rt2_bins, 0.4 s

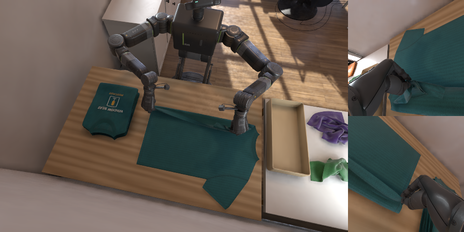R 562 -141 59, -14 -1 -99, 99 6 -14, 0, tips 14 39 125, 22 50 125, 5 50 125, -12 47 122, -28 49 109. L 600 343 125, -14 -5 -99, -91 -40 15, 0, tips 13 -39 123, 22 -51 126, 2 -48 125, -12 -47 122, -28 -49 109. Base. Camera 1002 131 1070, -38 -12 -92, -27 96 -1

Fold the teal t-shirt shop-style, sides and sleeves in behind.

0 134 128 127 127 143 128 255 128 128 128 128 128 128 128 128 128 128 128 128 128 128 128 142 129 115 123 140 128 255 128 128 128 128 128 128 128 128 128 128 128 128 128 128 128 128 128 128
